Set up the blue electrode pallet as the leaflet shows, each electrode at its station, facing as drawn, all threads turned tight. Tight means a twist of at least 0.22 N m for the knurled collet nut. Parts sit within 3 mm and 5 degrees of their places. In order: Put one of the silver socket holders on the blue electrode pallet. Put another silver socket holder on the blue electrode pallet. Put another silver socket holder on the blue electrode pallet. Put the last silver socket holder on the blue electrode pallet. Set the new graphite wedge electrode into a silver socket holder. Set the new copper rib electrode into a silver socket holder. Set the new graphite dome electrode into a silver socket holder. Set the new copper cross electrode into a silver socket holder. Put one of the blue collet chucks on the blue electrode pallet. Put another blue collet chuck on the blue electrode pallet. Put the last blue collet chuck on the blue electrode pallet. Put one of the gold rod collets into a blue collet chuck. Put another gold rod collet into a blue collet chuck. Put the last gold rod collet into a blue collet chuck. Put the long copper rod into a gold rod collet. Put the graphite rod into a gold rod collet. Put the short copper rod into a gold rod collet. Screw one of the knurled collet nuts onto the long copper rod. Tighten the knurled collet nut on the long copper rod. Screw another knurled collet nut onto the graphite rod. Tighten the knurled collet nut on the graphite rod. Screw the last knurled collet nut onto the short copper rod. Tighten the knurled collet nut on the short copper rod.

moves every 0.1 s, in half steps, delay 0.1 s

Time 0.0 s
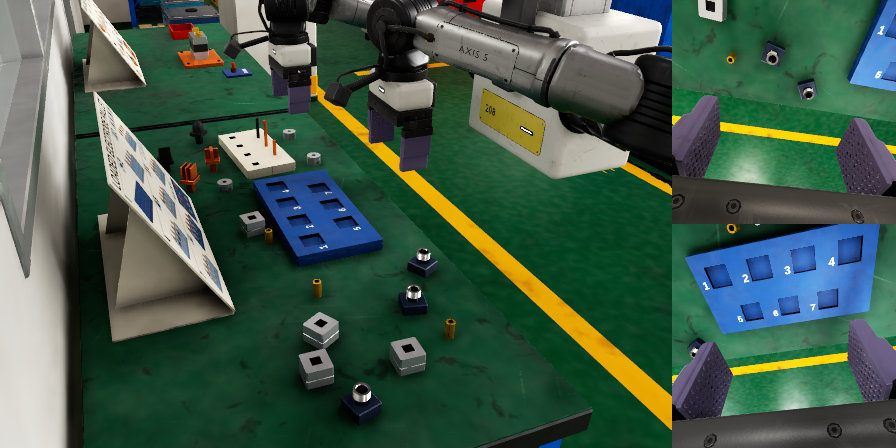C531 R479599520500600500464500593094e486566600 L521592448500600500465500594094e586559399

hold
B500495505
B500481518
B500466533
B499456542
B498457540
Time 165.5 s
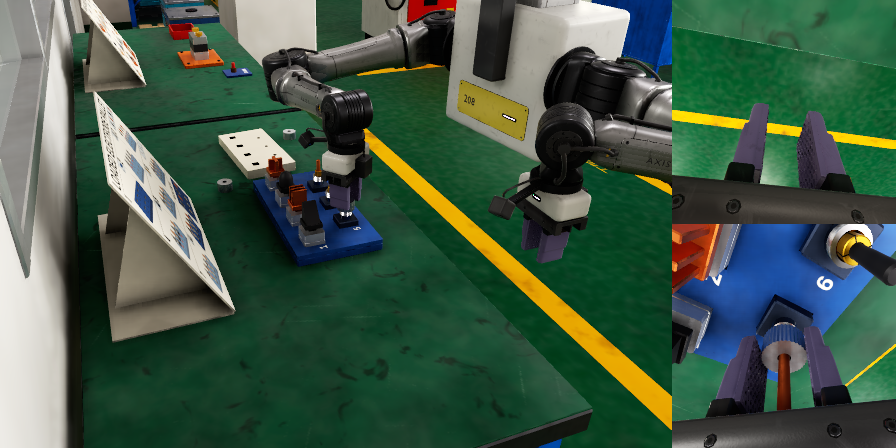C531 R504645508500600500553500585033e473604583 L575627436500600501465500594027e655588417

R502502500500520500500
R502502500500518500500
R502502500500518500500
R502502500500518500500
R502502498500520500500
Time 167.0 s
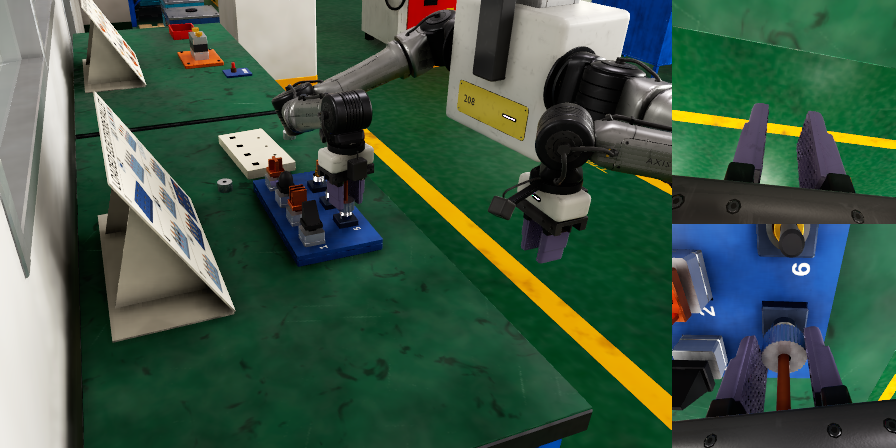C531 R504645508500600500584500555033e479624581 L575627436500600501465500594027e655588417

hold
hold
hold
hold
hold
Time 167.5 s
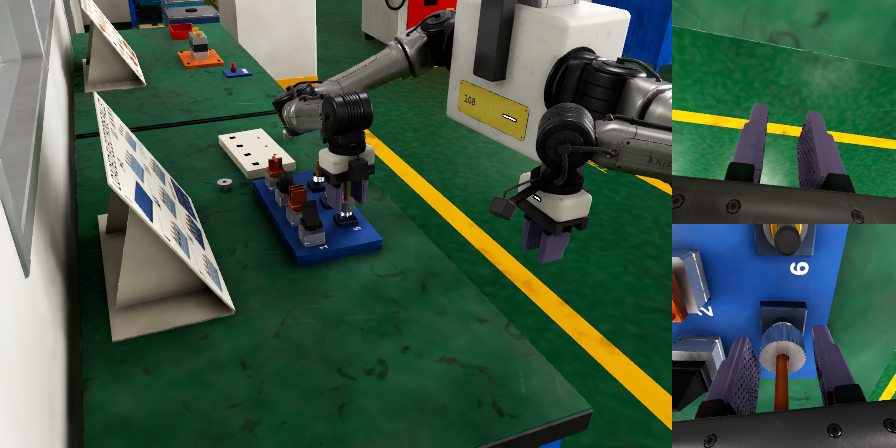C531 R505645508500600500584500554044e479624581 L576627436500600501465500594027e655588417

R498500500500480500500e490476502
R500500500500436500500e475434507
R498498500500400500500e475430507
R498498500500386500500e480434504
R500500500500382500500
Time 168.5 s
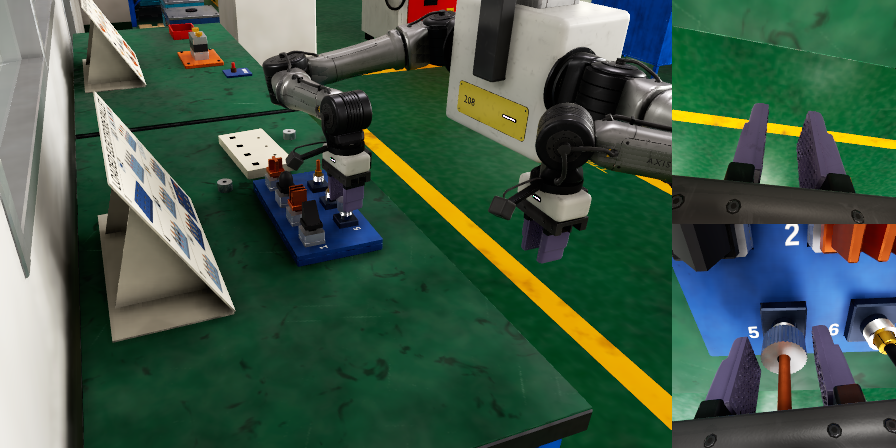C531 R504645507501600500443500582044e473606583 L575627436500600501465500594027e655588417

R500500500500382500500
R498498500500382500500
R500498500500382500500
R500500500500382500500
R502500500500382500500
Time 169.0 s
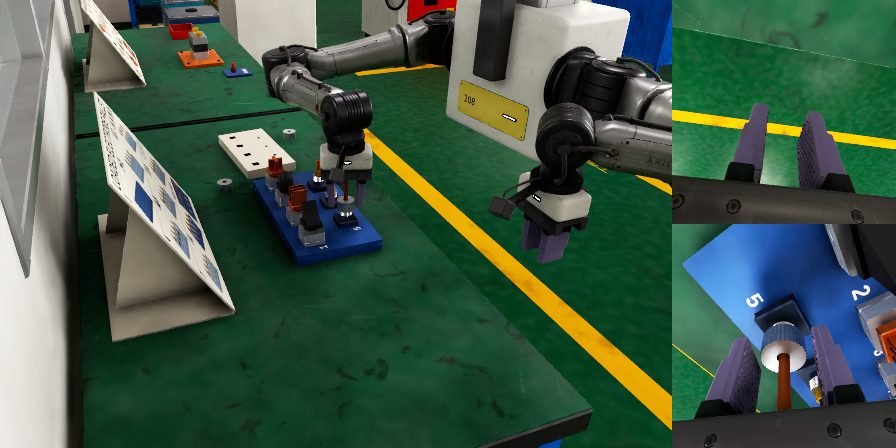C531 R505645508500600500401500487044e472602582 L575627436500600501465500594027e655588417

R500500500500382500500e497484503
R500500500500382500500
R498500500500382500500
R500500500500382500500
R500500500500382500500
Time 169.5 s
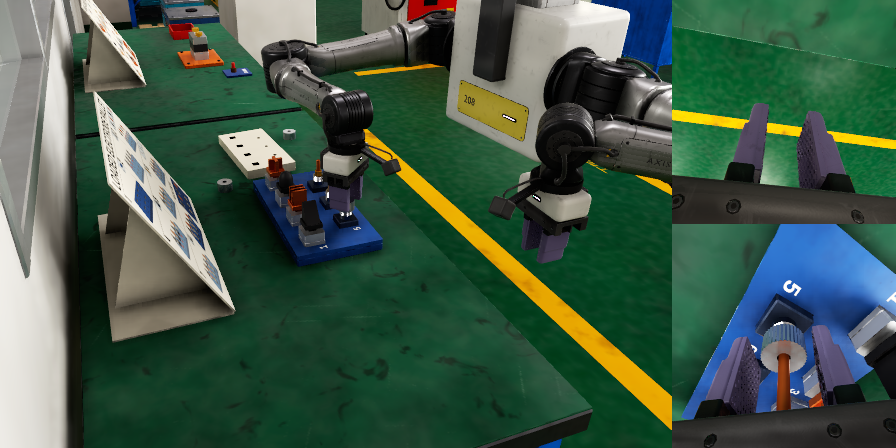C531 R504645508500600500465500406044e472600582 L575627436500600501465500594027e655588417

R500498500500382500500e500486498
R500498500500382500500
R500500500500400500460
R500502500500444498460
R500500500500482500460
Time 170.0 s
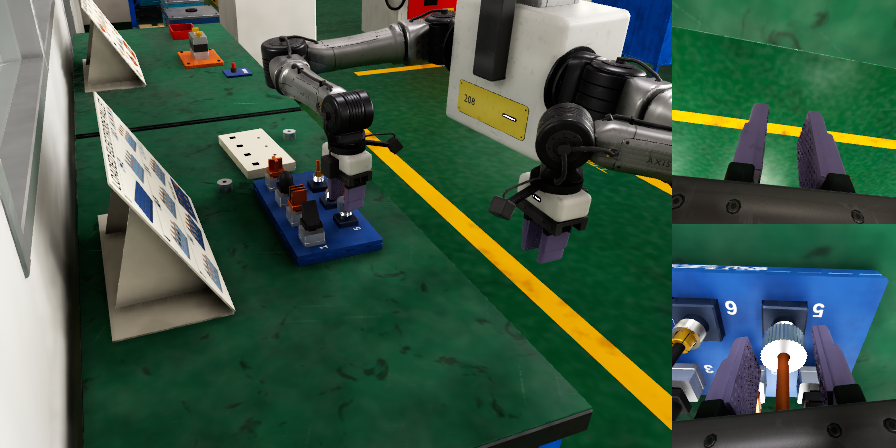C531 R505645507500600500559501419044e472597582 L575627436500600501465500594027e655588417

hold
R500500500500500500460
hold
hold
hold
R500500500500518500500
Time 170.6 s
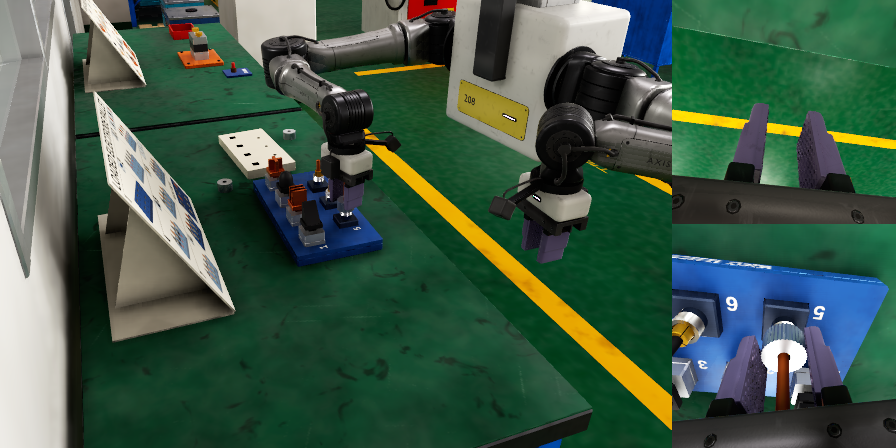C531 R504645508500600500561500421033e472597582 L575627436500600501465500594027e655588417

R500500500500562500500
R500500500500600500500e500504500
R500500500500616500500
R500500500500618500500
R500500500500618500500
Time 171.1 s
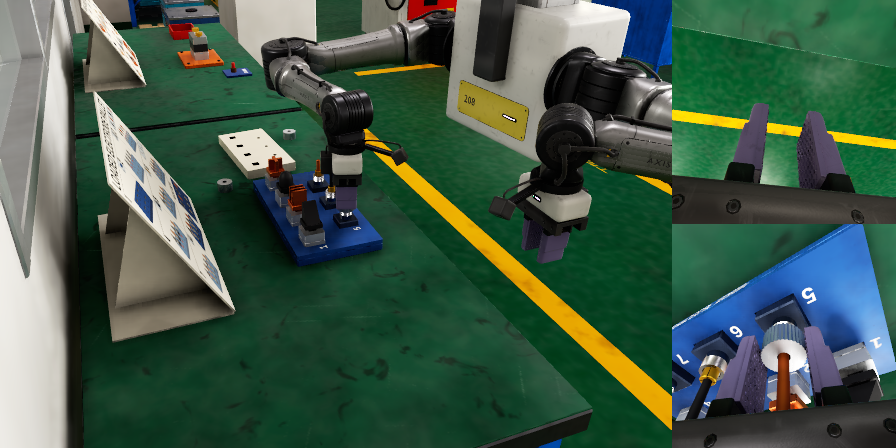C531 R504645508500600500493500400033e472598582 L576627436500600501465500594027e655588417

R500500500500618500500
R500500500500618500500e500508502
R500500500500618500500
R500500500500618500500
R500500500500618500500e500508502
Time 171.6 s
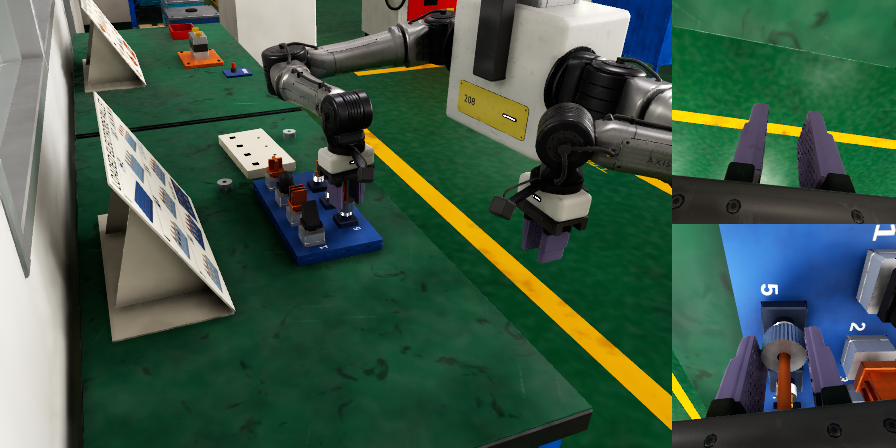C531 R505645508500600500408500460033e472601582 L575627436500600501465500594027e655588417

R500500500500618500500
R500500500500618500500
R500500500500618500500
R500500500500618500500
R500500500500618500500e502510500
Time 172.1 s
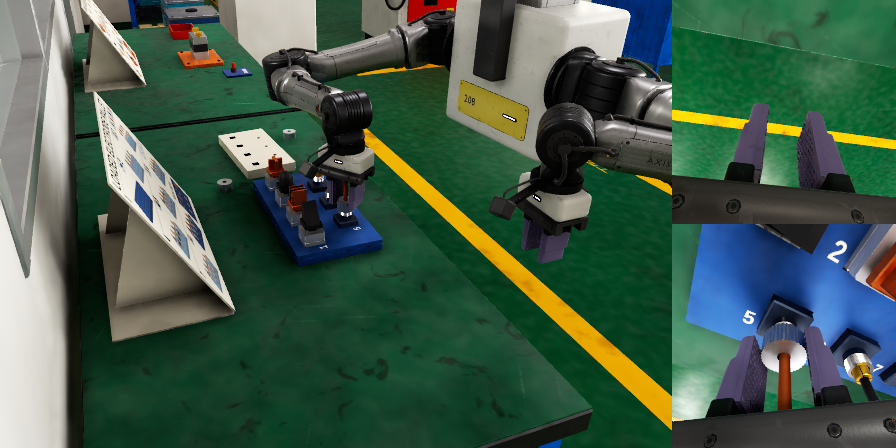C531 R505645508501600500422500562033e473604583 L576627436500600501465500594027e655588417

R500500500500618500500
R500500500500618500500
R500500500500618500500
R500500500500618500500e503510497
R500500500500600500500
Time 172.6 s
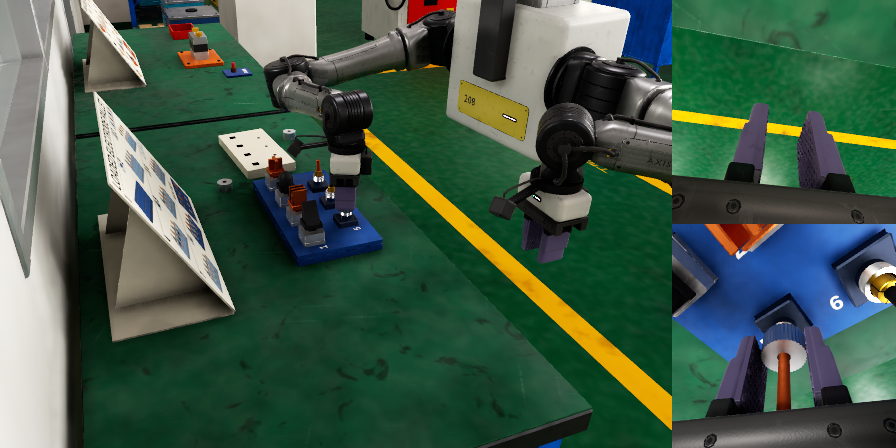C531 R505645508500600499519501598033e473608583 L576627436500600501465500594027e655588417

R500500500500554500500
R500500500500518500500
hold
hold
R500500500500498500511
hold
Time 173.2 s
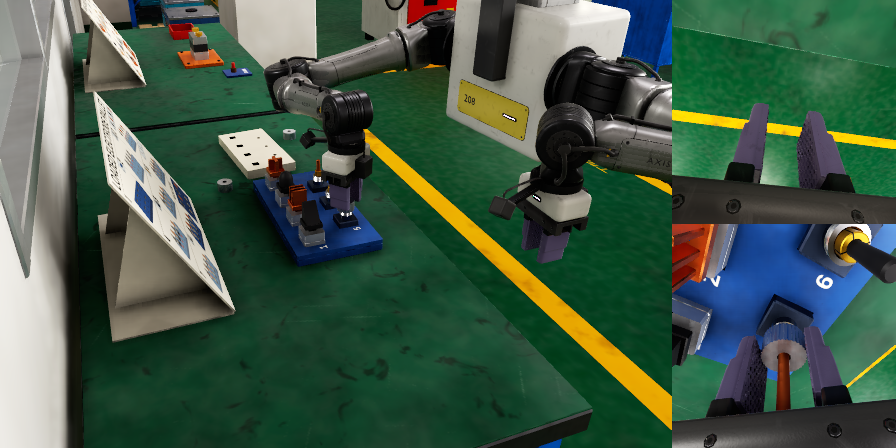C531 R505645508500600499552501586033e474610583 L576627436500600501465500594027e655588417

hold
hold
hold
hold
R500500500500482500500
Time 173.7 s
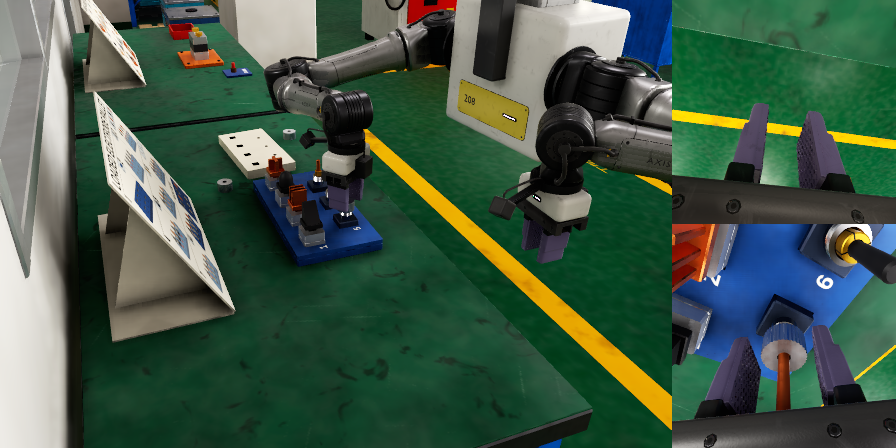C531 R505645508500600499551501586044e474609583 L576627436500600501465500594027e655588417

R500500500500436500500
R500500500502396500500
R500500500500382500500
R500500500500380500500
R500500500500378500500e495480503
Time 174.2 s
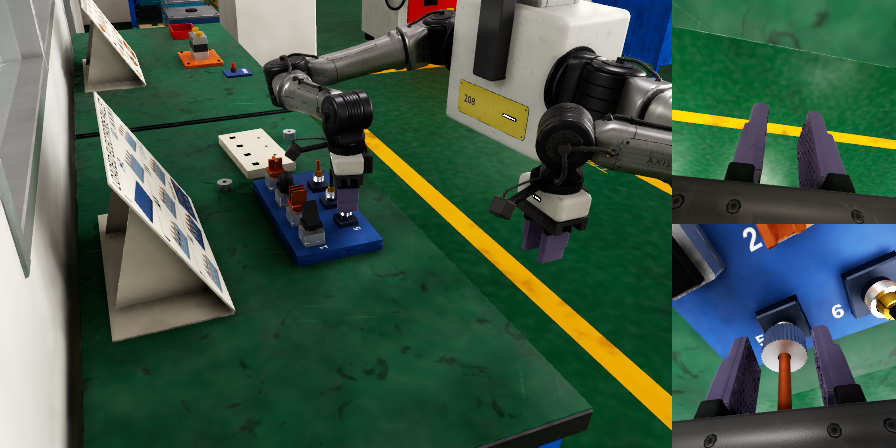C531 R505645507500600500479500598044e473608583 L575627436500600501465500594027e655588417

R500500500500378500500
R500498500500378500500
R500500500500378500500
R500500500500378500500
R500500500500378500500
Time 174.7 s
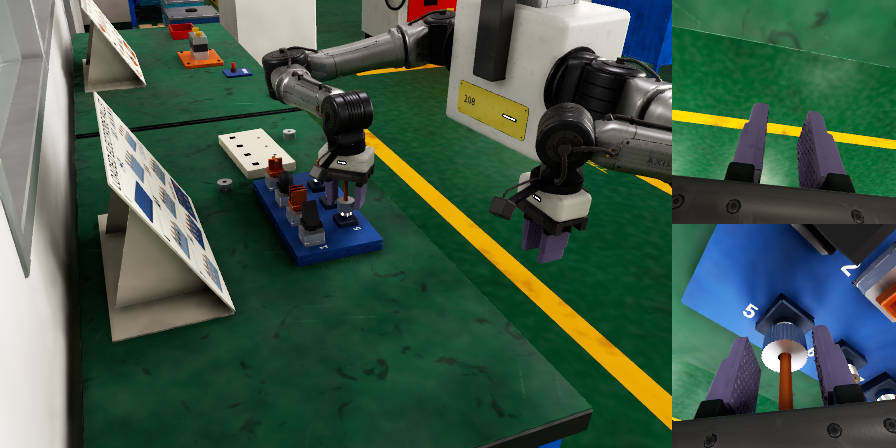C531 R505645508500600500403500523044e473604583 L576627436500600501465500594027e655588417

R500500500500378500500e498480498
R500500500500378500500
R498500500500378500500
R500500500500378500500
R500500500500378500500
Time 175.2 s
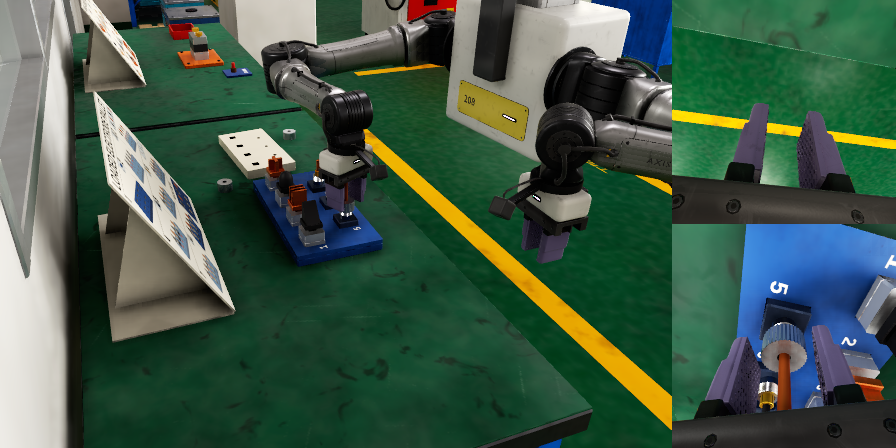C531 R505645508500600500437500422044e472600582 L575627436500600501465500594027e655588417

R500500500500378500500
R500500500500380500500
R500500500500398500460e498484500
R500500500500442500460
R500498500500482500460
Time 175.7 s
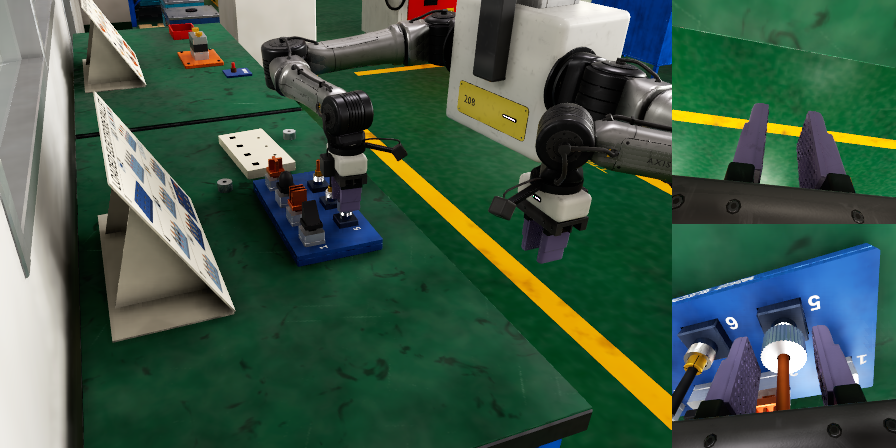C531 R505645508500600500532500405044e472598582 L576627436500600501465500594027e655588417

hold
R500500500
R500500500500500500463
hold
hold
R500500500500518500500
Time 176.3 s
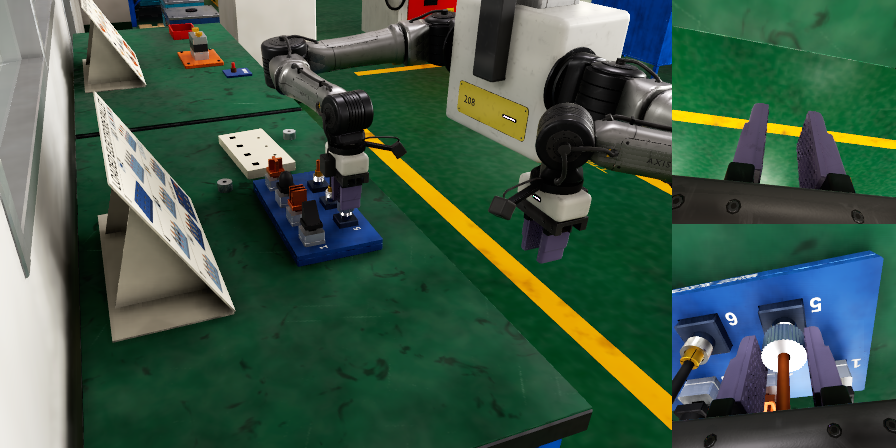C531 R505645508500600500535500406033e472597582 L575627436500600501465500594027e655588417

R500502500500562500500
R500502500500600500500
R500502500500616500500
R500502500500618500500
R500502500500618500500
